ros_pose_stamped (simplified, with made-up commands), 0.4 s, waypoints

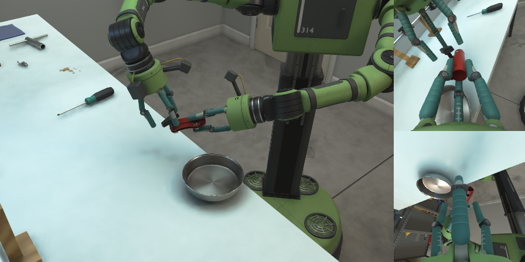R 487 -398 136, 2 36 -93, -72 -64 -27, 67. L 472 -327 122, -8 -94 -34, -100 8 0, 27. Camera 1285 -219 712, -79 -10 -60, -13 99 0
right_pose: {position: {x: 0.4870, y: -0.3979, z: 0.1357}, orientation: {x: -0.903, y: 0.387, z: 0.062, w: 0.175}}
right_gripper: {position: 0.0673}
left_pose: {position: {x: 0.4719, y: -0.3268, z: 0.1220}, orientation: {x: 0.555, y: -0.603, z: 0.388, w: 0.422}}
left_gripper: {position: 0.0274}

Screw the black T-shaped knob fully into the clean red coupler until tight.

right_pose: {position: {x: 0.4867, y: -0.3971, z: 0.1356}, orientation: {x: -0.907, y: 0.378, z: 0.062, w: 0.174}}
right_gripper: {position: 0.0110}
left_pose: {position: {x: 0.4715, y: -0.3266, z: 0.1228}, orientation: {x: 0.555, y: -0.602, z: 0.389, w: 0.422}}
left_gripper: {position: 0.0000}
